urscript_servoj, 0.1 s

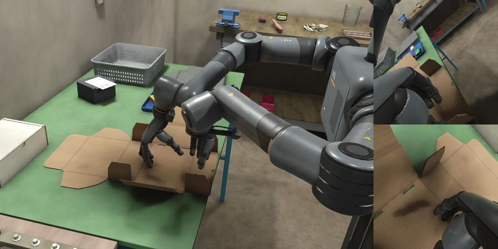R joints 85 29 -84 81 81 -73 62, 590 43 905, -45 -7 -89, 88 12 -45, 88, tips 17 -5 124, 28 99 125, 6 99 125, -17 99 121. L joints 60 86 -57 129 115 -54 -41, 461 145 987, 6 0 -100, -2 100 0, 29, tips 17 -24 123, 26 -69 124, 6 -71 124, -15 -71 121. Torso joints 643. Base. Camera 381 963 1548, 14 -86 -49, -98 -18 5
servoj([1.4778, 0.4993, -1.4739, 1.4089, 1.4142, -1.2747, 1.0904]) # right
rq_move(21) # right
set_thumb([0.017, -0.005, 0.124]) # right
set_index([0.028, 0.099, 0.125]) # right
set_middle([0.006, 0.099, 0.125]) # right
set_ring([-0.017, 0.099, 0.121]) # right
servoj([1.0515, 1.5060, -0.9949, 2.2475, 2.0070, -0.9414, -0.7130]) # left
rq_move(177) # left
set_thumb([0.017, -0.024, 0.123]) # left
set_index([0.026, -0.069, 0.124]) # left
set_middle([0.006, -0.071, 0.124]) # left
set_ring([-0.015, -0.071, 0.121]) # left
set_torso([0.643])
set_base([0.000, 0.000, 0.0000])

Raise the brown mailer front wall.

servoj([1.4609, 0.4856, -1.4829, 1.3940, 1.3967, -1.2564, 1.0923]) # right
rq_move(20) # right
set_thumb([0.017, -0.006, 0.124]) # right
set_ring([-0.018, 0.099, 0.121]) # right
servoj([1.0123, 1.5212, -1.0161, 2.2884, 1.9334, -0.8724, -0.7192]) # left
rq_move(171) # left
set_thumb([0.017, -0.023, 0.124]) # left
set_index([0.025, -0.071, 0.125]) # left
set_base([0.000, 0.000, -0.0002])
